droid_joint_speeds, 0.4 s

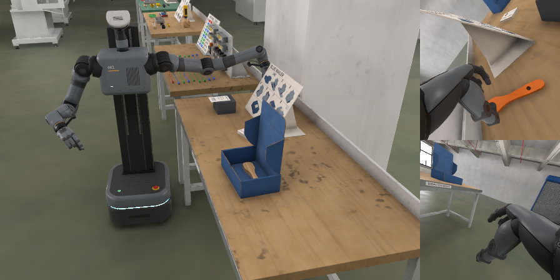R joints -13 27 3 128 58 -52 -5, 508 -223 -24, 27 49 -83, 88 23 42, 52, tips 17 -1 124, 28 93 125, 6 44 75, -13 40 67. L joints -35 64 82 50 80 -87 -70, 61 864 71, 4 17 -98, -99 -13 -6, 28, tips 17 -16 108, 27 -76 109, 6 -44 75, -13 -40 67. Torso joints 523. Base. Camera 2275 224 907, -88 11 -46, 13 99 -1

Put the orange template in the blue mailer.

[0.00, 0.00, 0.00, 0.00, 0.01, 0.00, -0.01, 0.45, 0.000, 0.000, 0.000, 0.000, 0.000, 0.000, 0.000, 0.000, 0.000, 0.000, 0.000, 0.000, 0.15, -0.12, -0.16, -0.10, -0.04, 0.17, -0.18, 0.71, 0.000, 0.000, 0.000, 0.000, 0.000, 0.000, 0.000, 0.000, 0.000, 0.000, 0.000, 0.000, 0.000, 0.000, 0.000, 0.000]
